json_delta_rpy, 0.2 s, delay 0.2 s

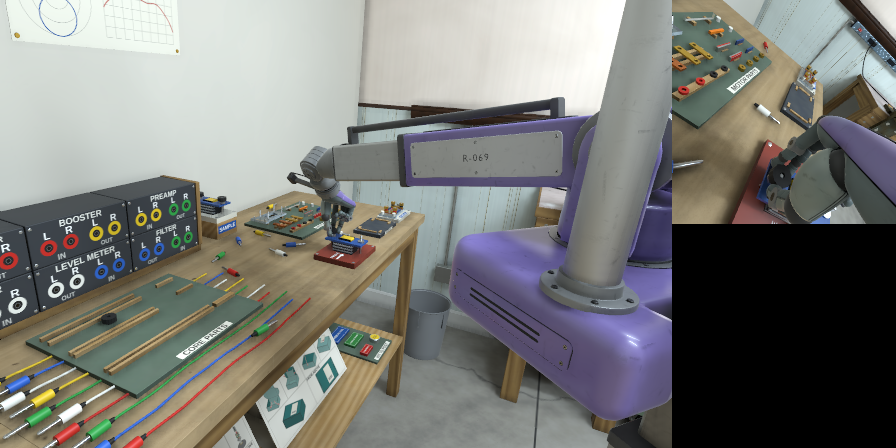R 731 131 66, 0 1 -100, 58 -82 -1, 17, tips 15 32 121, 25 64 123, 6 63 122, -8 28 64, -17 31 56. Base. Camera -312 568 466, 87 -37 -32, -38 -92 5

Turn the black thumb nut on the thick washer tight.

{"arm": {"position": {"x": 0.8, "y": -0.2, "z": -0.5}, "rotation": {"roll": 0.0, "pitch": 0.0, "yaw": -23.6}, "grip": 0.02, "thumb": {"thumb_x": 1.0, "thumb_y": -0.6, "thumb_z": 0.7}}}
